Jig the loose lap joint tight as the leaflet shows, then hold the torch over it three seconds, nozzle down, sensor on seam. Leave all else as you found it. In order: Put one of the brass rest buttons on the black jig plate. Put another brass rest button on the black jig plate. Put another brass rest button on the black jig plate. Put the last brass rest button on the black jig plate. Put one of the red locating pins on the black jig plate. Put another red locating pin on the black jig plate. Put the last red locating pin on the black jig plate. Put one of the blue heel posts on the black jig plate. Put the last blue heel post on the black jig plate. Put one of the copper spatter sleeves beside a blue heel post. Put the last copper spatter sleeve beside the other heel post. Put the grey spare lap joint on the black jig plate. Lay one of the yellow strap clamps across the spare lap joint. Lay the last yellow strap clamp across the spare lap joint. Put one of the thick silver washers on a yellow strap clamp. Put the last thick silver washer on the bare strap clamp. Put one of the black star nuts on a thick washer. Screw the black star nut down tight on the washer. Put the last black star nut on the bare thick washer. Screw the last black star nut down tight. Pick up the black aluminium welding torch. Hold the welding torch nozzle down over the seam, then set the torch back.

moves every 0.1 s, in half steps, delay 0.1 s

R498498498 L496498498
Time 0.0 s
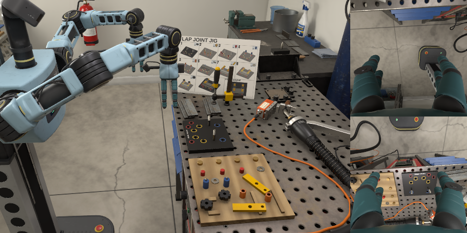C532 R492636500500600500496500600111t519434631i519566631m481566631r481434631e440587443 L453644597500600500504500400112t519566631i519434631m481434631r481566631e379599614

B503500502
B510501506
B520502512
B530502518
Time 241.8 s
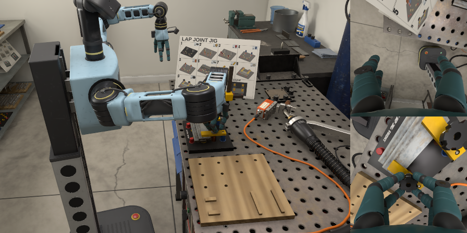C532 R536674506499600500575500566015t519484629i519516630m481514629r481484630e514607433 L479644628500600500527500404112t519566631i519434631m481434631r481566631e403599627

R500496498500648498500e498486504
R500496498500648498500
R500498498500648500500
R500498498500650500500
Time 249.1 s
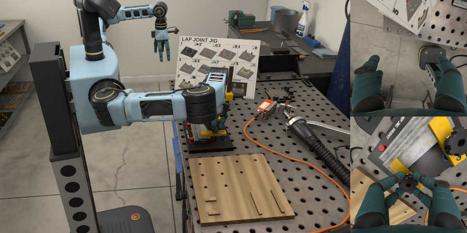C532 R536675506500600500567500575013t519486630i519515631m481514629r481484630e514607433 L479644628500600500527500404112t519566631i519434631m481434631r481566631e403599627

R500498498500648498500
R500498498500648498500e498486502
R500498498500648498500
R500498498500648500500
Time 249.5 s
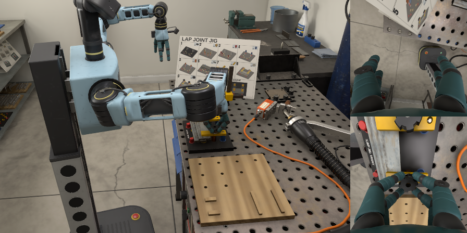C532 R536675506500600500600500499013t519486630i519515630m481514629r481484630e514606434 L479644628500600500527500404112t519566631i519434631m481434631r481566631e403599627

R500498498500648500500
R500498498500648500500e498486504
R500498498500648498500
R500498498500648498500
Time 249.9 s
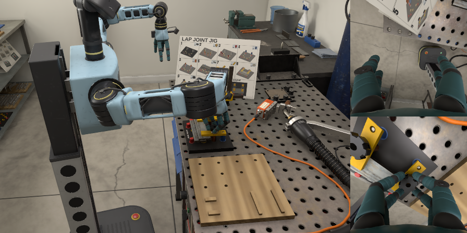C532 R536675505499600500564500423013t519486630i519515630m481514629r481484631e514604434 L479644628500600500527500404112t519566631i519434631m481434631r481566631e403599627

R500498498500648498500
R500498498500648500500e498482510
R502498498500648500500
R502498498500648500500
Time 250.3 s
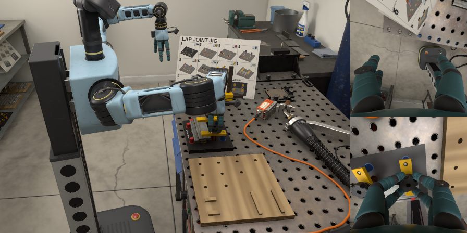C532 R536675505500600500482500402013t519486630i519515630m481514630r481484630e513602435 L479644628500600500527500404112t519566631i519434631m481434631r481566631e403599627

R502498498500648500500
R502498498500648500500
R502498498500648500500e495480512
R502498498500646500500
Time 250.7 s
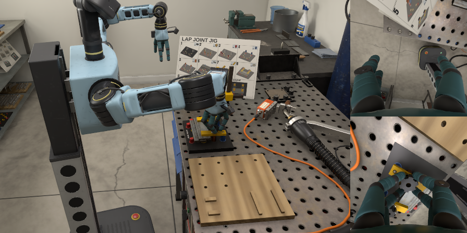C532 R536675506500600500413500451013t519486630i519515631m481514630r481484630e513599435 L479644628500600500527500404112t519566631i519434631m481434631r481566631e403599627

R500498498498646500500t499511496i501478490m501482492r501521490
R500498498498648500500
R502498498500648500500
R500498498500648500500i501478490m501482492r501521490e493476514
